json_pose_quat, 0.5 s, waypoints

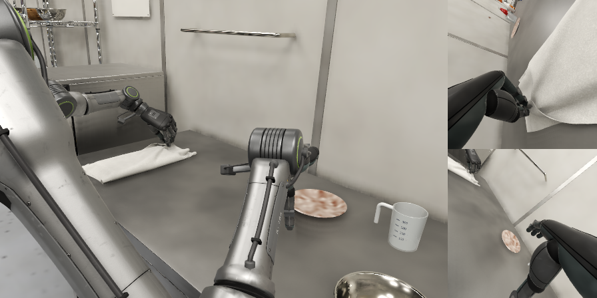R 598 -344 182, 42 0 -91, 77 54 36, 114, tips 18 -34 136, 25 145 134, 5 144 136, -15 145 131, -34 139 110. L 822 463 38, 47 8 -88, -29 95 -7, 0, tips 18 -48 149, 26 -63 150, 4 -59 150, -15 -57 145, -33 -60 129. Camera 16 -733 530, 65 68 -34, 73 -68 2
{"right": {"position": [0.598, -0.344, 0.182], "rotation": [0.189, 0.471, 0.855, 0.104], "gripper": 0.114, "thumb": [0.018, -0.034, 0.136], "index": [0.025, 0.145, 0.134], "middle": [0.005, 0.144, 0.136], "ring": [-0.015, 0.145, 0.131], "little": [-0.034, 0.139, 0.110]}, "left": {"position": [0.822, 0.463, 0.038], "rotation": [0.248, -0.151, 0.957, 0.004], "gripper": 0.000, "thumb": [0.018, -0.048, 0.149], "index": [0.026, -0.063, 0.150], "middle": [0.004, -0.059, 0.150], "ring": [-0.015, -0.057, 0.145], "little": [-0.033, -0.060, 0.129]}}

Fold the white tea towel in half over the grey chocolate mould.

{"right": {"rotation": [0.189, 0.471, 0.855, 0.105], "thumb": [0.018, -0.034, 0.135], "ring": [-0.015, 0.146, 0.131], "little": [-0.035, 0.141, 0.108]}, "left": {"position": [0.823, 0.465, 0.032], "rotation": [0.249, -0.151, 0.957, 0.006], "thumb": [0.019, -0.061, 0.145], "index": [0.024, -0.055, 0.147], "middle": [0.005, -0.055, 0.148], "ring": [-0.015, -0.058, 0.145]}}
